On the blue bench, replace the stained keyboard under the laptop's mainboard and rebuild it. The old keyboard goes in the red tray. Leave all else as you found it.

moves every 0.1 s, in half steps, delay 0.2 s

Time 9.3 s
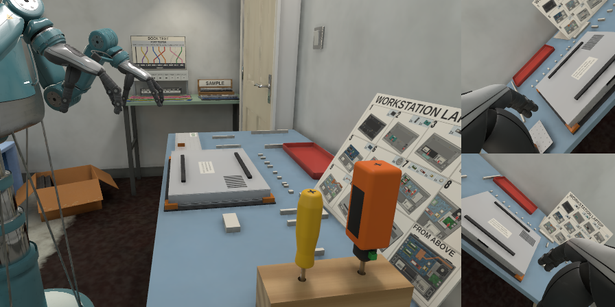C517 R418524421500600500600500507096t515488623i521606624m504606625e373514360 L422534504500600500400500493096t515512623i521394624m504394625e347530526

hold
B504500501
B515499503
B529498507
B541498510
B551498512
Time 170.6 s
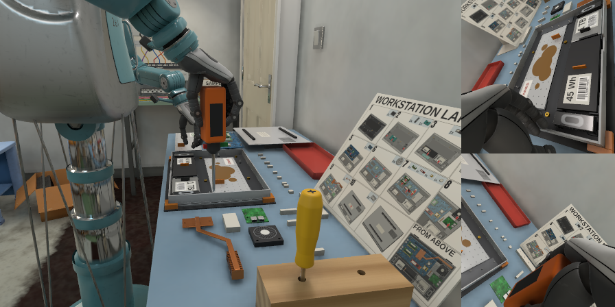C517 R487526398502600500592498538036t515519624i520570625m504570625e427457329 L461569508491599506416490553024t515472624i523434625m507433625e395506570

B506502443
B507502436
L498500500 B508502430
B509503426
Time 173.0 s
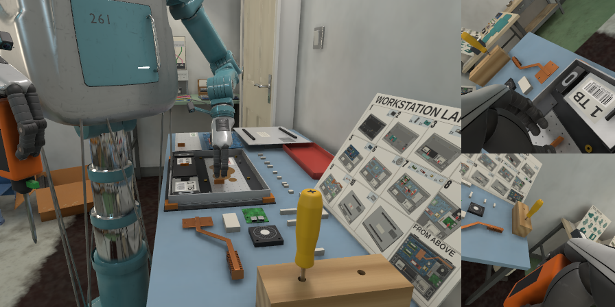C517 R422526351501600499590498456036t515519624i520570625m504570625e330457351 L489569442499599510485490598024t515472624i523434625m507433625e491506533

L498526502
L498514500
hold
Li501499500
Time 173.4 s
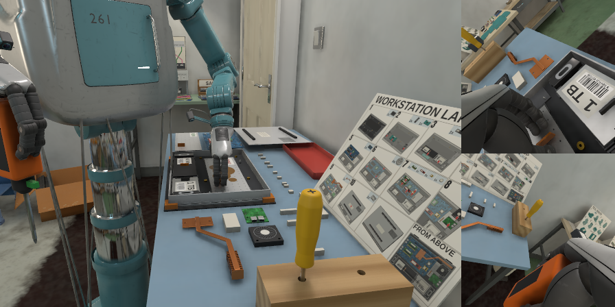C517 R422526351501600499590498456036t515519624i520570625m504570625e330457351 L488575443498599510484490598024t515472624i523434625m507433625e489508532

Lt500498500i501502500m500502500
L500502502t500495500i501504500m500504500
Lt500496500m500504500
Lt500496500i500504500m500504500
Lt500497500i500504500m500504500
Lt500497500i500504500m500504500
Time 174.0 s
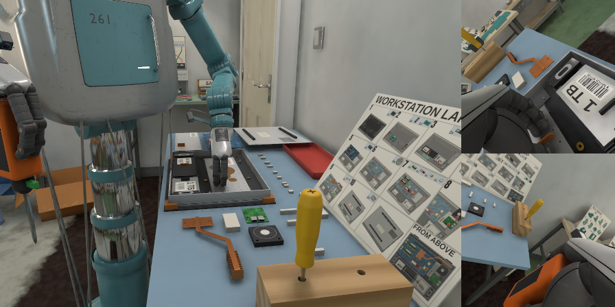C517 R422526351501600499590498456036t515519624i520570625m504570625e330457351 L488576443498599510484490598017t515469624i524437625m506437625e489508532

Lt500497500i500504500m500504500
Lt500497500i500504500m500504500
Lt500497500i500504500m500504500
Lt500496500i500505500m500505500
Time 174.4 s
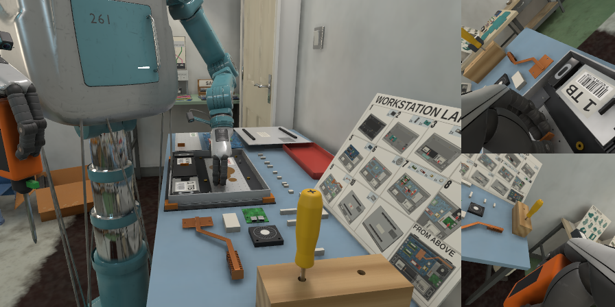C517 R422526351501600499590498456036t515519624i520570625m504570625e330457351 L488576443498599510484490598009t515466624i524442625m506441625e489508532

Lt500496500i499505500m500505500
Lt500496500m500505500
Lt501493497i499503498m499503498
Lt503477490i497510495m499510494
